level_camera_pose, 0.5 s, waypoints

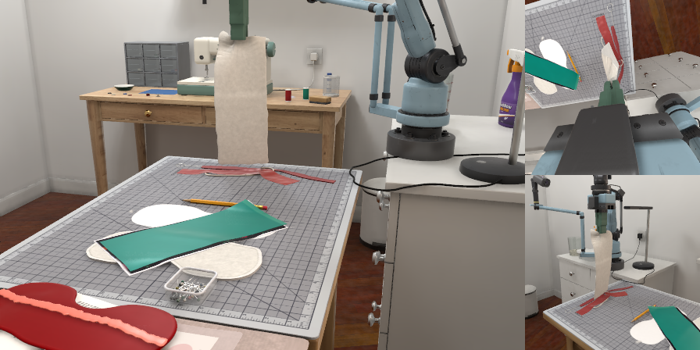R -45 33 1005, 0 100 0, 28 0 96, 3. Camera 1139, 0 30 95, 100 0 0
R489508501500600500528500596003

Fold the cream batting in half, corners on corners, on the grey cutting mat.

R484513486500600500527500596004
